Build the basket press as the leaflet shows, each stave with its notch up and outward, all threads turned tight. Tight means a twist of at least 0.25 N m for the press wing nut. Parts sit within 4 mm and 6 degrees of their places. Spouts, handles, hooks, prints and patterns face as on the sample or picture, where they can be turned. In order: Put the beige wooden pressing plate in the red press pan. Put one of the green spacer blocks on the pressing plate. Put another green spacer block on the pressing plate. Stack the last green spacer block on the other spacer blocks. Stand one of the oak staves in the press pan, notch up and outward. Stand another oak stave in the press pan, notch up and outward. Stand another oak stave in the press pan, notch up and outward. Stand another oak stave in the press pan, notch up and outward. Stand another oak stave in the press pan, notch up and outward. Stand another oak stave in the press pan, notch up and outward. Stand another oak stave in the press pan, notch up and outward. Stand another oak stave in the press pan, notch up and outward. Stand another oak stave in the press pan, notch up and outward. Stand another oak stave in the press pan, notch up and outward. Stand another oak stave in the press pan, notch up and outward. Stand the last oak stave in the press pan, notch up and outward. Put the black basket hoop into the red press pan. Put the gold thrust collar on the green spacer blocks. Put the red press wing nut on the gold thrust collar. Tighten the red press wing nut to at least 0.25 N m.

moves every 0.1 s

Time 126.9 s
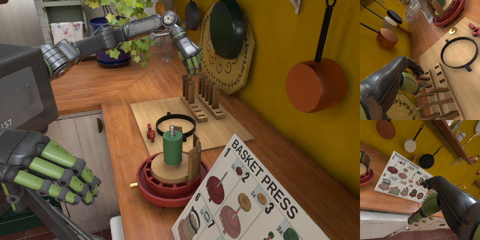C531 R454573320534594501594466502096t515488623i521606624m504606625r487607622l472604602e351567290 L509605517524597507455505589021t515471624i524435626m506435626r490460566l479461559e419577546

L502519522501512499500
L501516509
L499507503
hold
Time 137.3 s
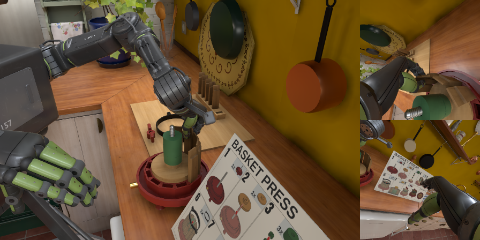C531 R454574319534594501594466502096t515488623i521606624m504606625r487607622l472604602e351567290 L505613416484597520435504424006t515465624i525443626m505443626r490457556l478458551e462550455

L500505502t503480493i497511496
L500505501
L499504501
hold
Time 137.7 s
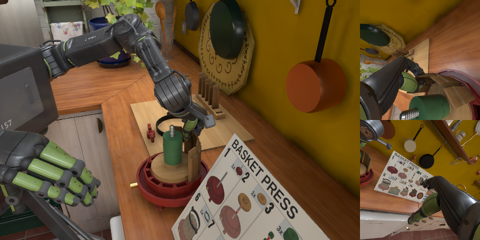C531 R454574319534594501594466502096t515488623i521606624m504606625r487607622l472604602e351567290 L505615416484597520435504424006t515465624i524444626m505443626r490457556l478458551e462551455

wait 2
Lt502482493i498510496m500508496
Lt501492498i499505499m500504499
Lt500501500i500499500m500499500
Lt500502500i500497500m500497500
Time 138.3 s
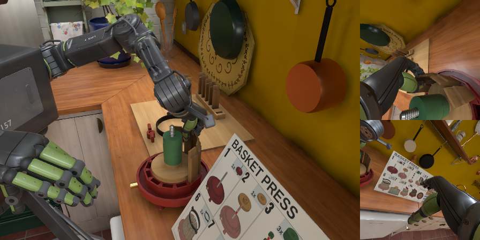C531 R454574319534594501594466502096t515488623i521606624m504606625r487607622l472604602e351567290 L505615416484597520435504424009t515467625i524442626m506442626r490457556l478458551e462551455

Lt500504500i500495500m500495500
Lt500506500i500492500m500492500r500501502l500501501
Lt500504500m500495500r500502506l501502505
Li499497500r500501504l500501504
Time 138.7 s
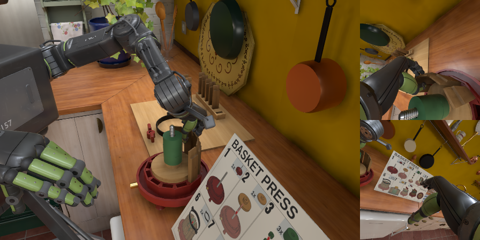C531 R454574319534594501594466502096t515488623i521606624m504606625r487607622l472604602e351567290 L505615416483597520435504424021t514472625i524435626m506435626r490458558l478460552e462551455

Lm501500500r501503504l500500504
Lr500502504l501501504
Ll501501504
L500492502r500500502
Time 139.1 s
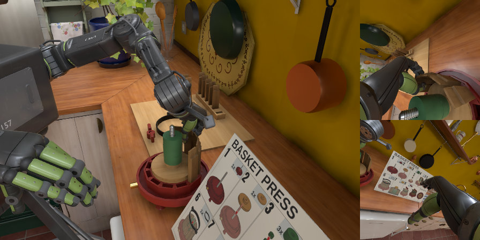C531 R454574319534594501594466502096t515488623i521606624m504606625r487607622l472604602e351567290 L505615416483597520435504424022t514472624i523435626m507435626r490460564l479461558e462551455

L500483502t501499500r500500502
L501470507500502500500l500500501
L504459515500505500500r500499501
L509462528500514501500r500499501e495475531
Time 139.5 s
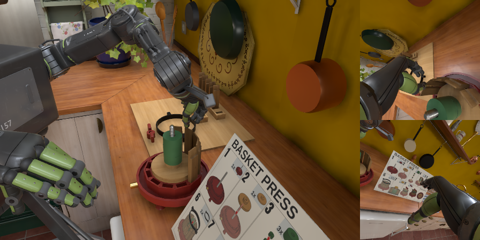C531 R454574319534594501594466502096t515488623i521606624m504606625r487607622l472604602e351567290 L506604419484597520432504427021t515471624i523435626m507435626r490460566l478461559e461546458

L513475541502524501500
L515487548502530501500
L515494548502532501500
L515499546502532501500e492500562
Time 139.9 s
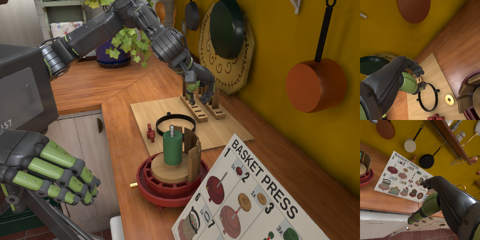C531 R454573320534594501594466502096t515488623i521606624m504606625r487607622l472604602e351567290 L512597438492596528409504460021t515471624i523435626m507435626r490460566l478461560e458539483

L514501545503531500500e489504561
L514501546503531500500e486511562
L514502547503532500500e483521563
L514503547502532499500e481532562
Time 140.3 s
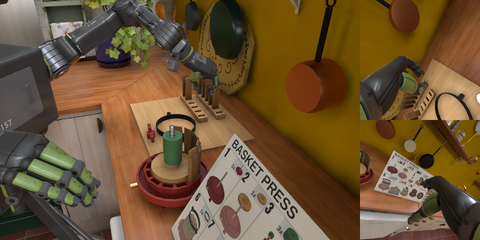C531 R454574319534594501594466502096t515488623i521606624m504606625r487607622l472604602e351567290 L519598460507594533401504512021t515471624i523435626m507435626r490460566l478461560e451544509

L514503548502531499500
L514503549503531499500
L514503548503532499500
L514503546502531498500
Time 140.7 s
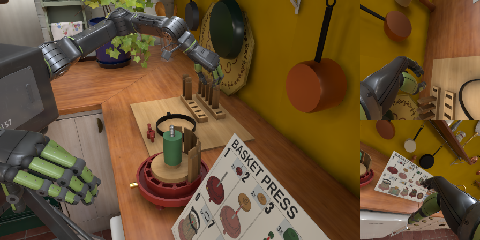C531 R454573320534594501594466502096t515488623i521606624m504606625r487607622l472604602e351567290 L525600480523593528417503555021t515471624i523435626m507435626r490460566l478461560e440558530

L513503544502530497500
L513504543502529497500
L513505542502528498500
L513509542502527497500
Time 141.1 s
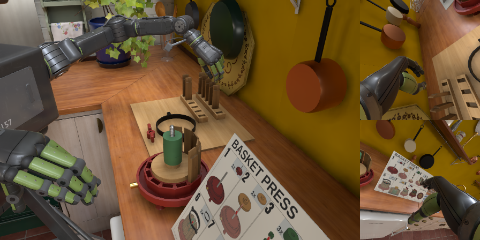C531 R454573320534594501594466502096t515488623i521606624m504606625r487607622l472604602e351567290 L531602498535592518447504585021t515471624i523435626m507435626r490460566l478461560e433566537

L513514542502525497500
L511519538502521498500
L507520524501513498500
L503517511
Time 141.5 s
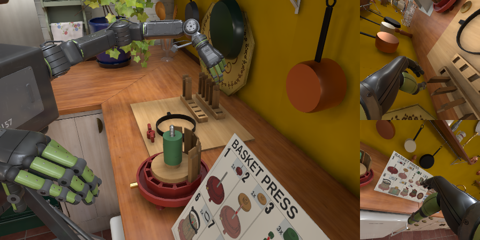C531 R455573320534594501594466502096t515488623i521606624m504606625r487607622l472604602e351567290 L535611512541591509469504595021t515471624i523435626m507435626r490460566l478461560e436570536

L500509503
L498501500500501500500
L498498499
hold
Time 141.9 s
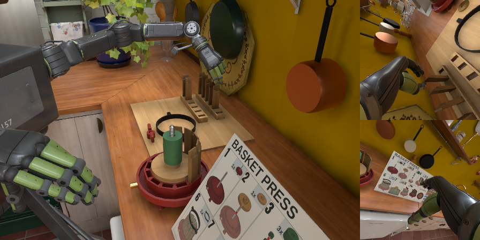C531 R454573320534594501594466502096t515488623i521606624m504606625r487607622l472604602e351567290 L535612512541591509470504595021t515471624i523435626m507435626r490460566l478461560e436571536

L499501499
L499508499
L499515500
L498521500501501500500
